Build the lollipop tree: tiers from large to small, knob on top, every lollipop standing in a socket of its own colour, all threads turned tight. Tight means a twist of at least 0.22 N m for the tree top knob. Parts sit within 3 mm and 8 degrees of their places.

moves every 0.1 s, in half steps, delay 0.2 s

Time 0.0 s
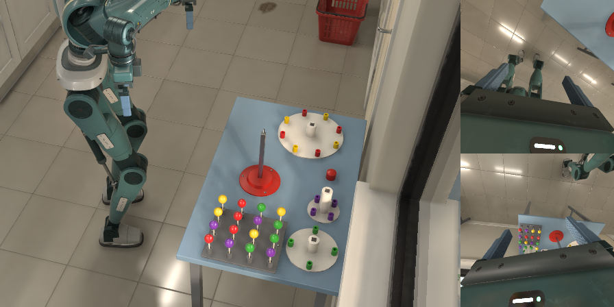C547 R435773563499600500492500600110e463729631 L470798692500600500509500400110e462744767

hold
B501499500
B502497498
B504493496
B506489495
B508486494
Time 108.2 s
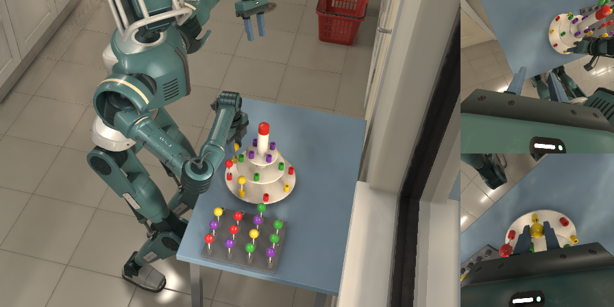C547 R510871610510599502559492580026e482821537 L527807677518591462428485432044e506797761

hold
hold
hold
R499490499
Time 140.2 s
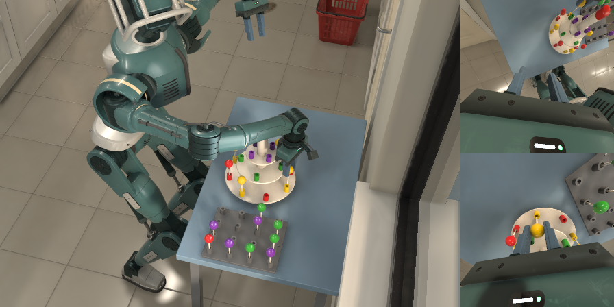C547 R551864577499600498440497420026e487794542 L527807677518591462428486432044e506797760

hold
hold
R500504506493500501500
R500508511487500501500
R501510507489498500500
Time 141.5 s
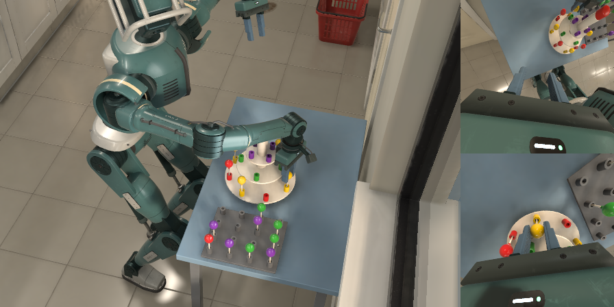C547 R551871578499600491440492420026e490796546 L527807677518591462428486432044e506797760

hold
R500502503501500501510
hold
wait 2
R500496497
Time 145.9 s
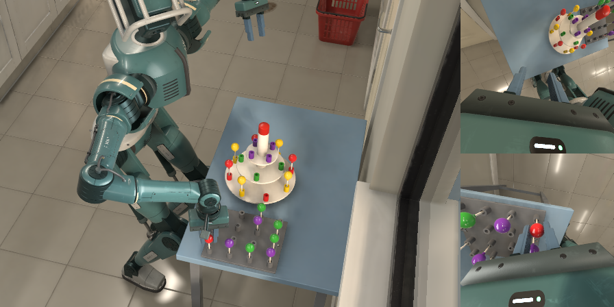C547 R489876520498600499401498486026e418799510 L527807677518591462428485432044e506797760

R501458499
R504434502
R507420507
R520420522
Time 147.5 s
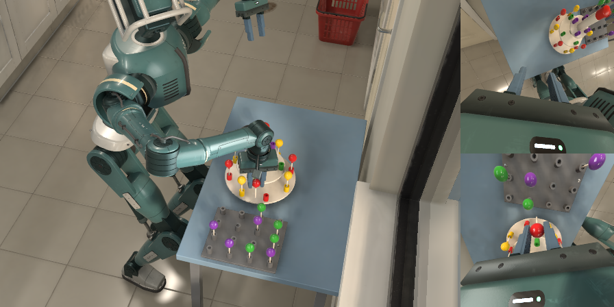C547 R527858561498600498401498486026e465786524 L527807677518591462429486432044e506797760

R526520528
R515522513
R504522502
R499514499
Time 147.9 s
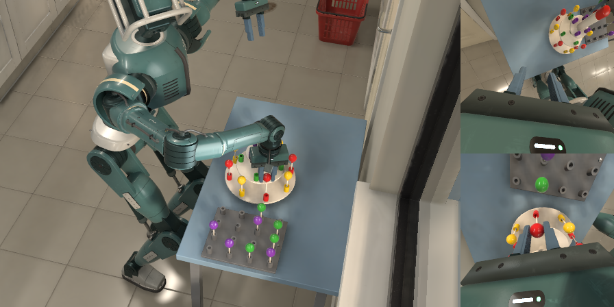C547 R533862567498600498401498486026e473788529 L527807677518591462428486432044e506797761

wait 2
R500500500
hold
R501504504494500500500
R501508507490500498500
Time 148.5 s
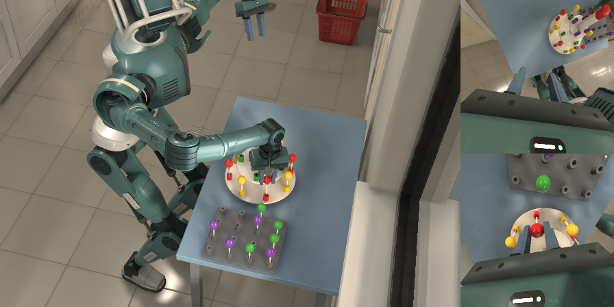C547 R533864567499600498401498486026e473788528 L527807677518591462428485432044e506797761

R500512506
R499516501
R499522499
R500524500
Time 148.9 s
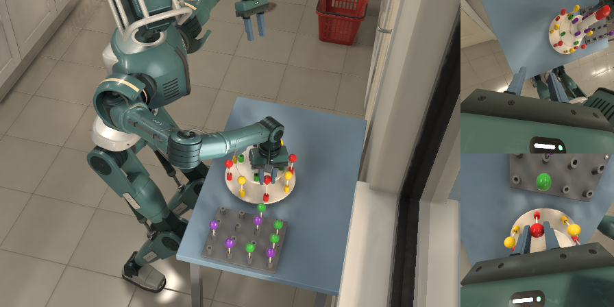C547 R533866568500600494401499486026e475789530 L527807677518591462429485432044e506797761

R500522500
R500516500
R500510500
hold
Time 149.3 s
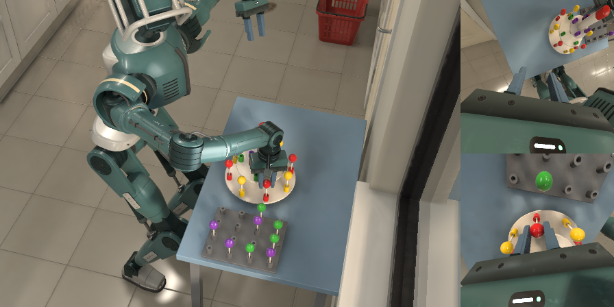C547 R533871568499600494401499486026e476791530 L527807677518591462428485432044e506797761

hold
R500502500500500500511
hold
hold
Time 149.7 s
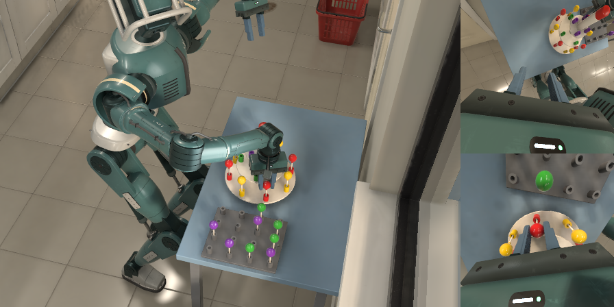C547 R533871568500600494401499486026e476791530 L527807677518591462428486432044e506797761

hold
R500496500
R500480500
R500464500
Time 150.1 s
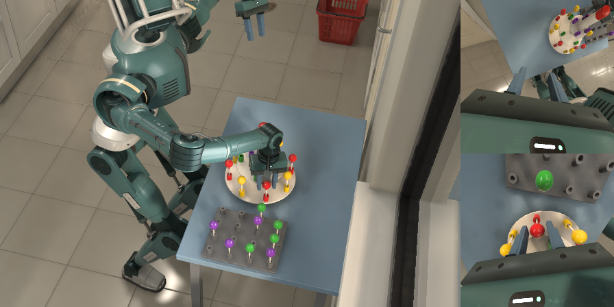C547 R533872568500600494401499486037e476791530 L527807677518591462428485432044e506797761

R500456500501504501500
R499454496503508500500
R497470481507514499500
R492488464510518499504
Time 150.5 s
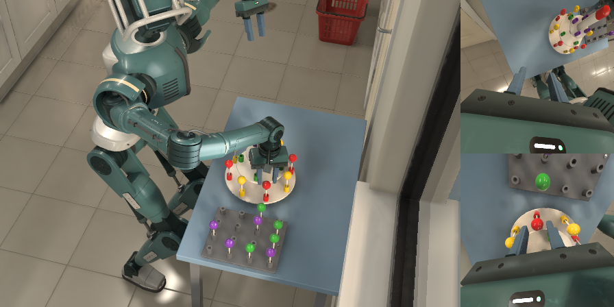C547 R533863568499600495401499489037e474787529 L527807677518591462428485432044e506797761

R489502450511524498500
R488512446513528499500
R488516449513528499500
R489518453511526500500e467510479
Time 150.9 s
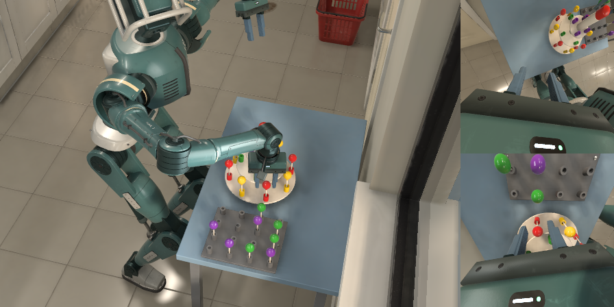C547 R531862558500600503400500506041e466789523 L527807677518591462428485432044e506797761

R492520464508520500500
R494524476508516500500
R496538487506510500500
R500546494
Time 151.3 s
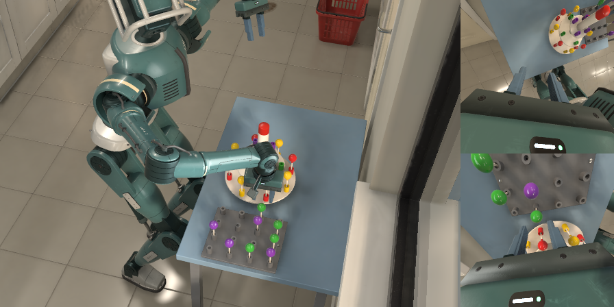C547 R529867550501599511403499523041e460792519 L527807677518591462428485432044e506797760

R501540501500502500500
R500528503
R500516500
hold
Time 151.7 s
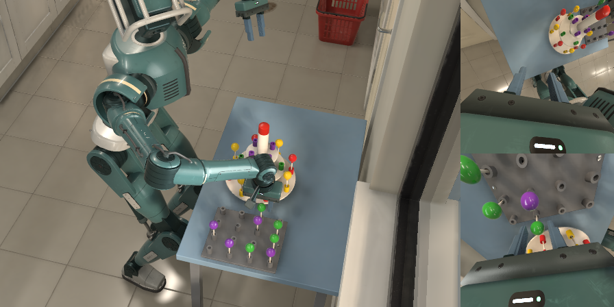C547 R529875550502599512403499525041e461796519 L527807677518591462428485432044e506797760

hold
hold
R500500500500500500460
hold
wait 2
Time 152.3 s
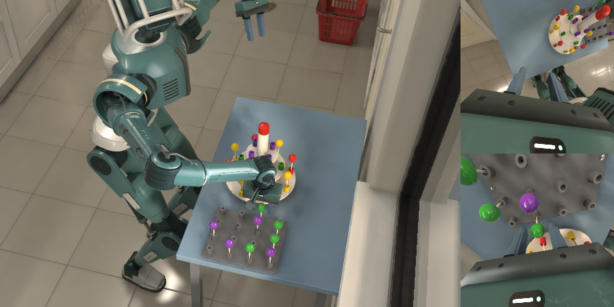C547 R529876550502599512403499525035e461797519 L527807677518591462428486432044e506797760

hold
hold
R500490500
R500470500
